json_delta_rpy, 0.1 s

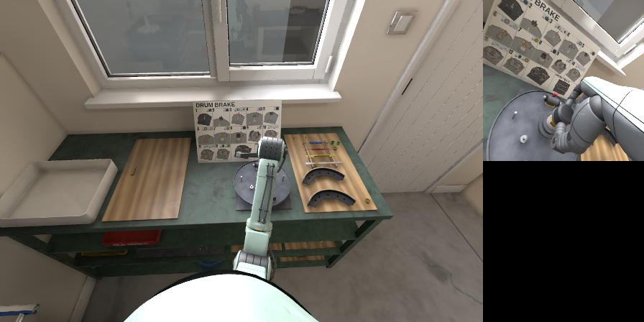R 627 -250 145, 0 0 -100, 89 -46 0, 22, tips 23 28 129, 22 85 130, 8 54 75, -14 52 68. Base. Head -14 48. Camera 107 -21 804, 65 -16 -74, -25 -97 0

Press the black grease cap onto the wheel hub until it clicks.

{"arm": {"position": {"x": 0.0, "y": -0.2, "z": -2.2}, "grip": 0.06}}
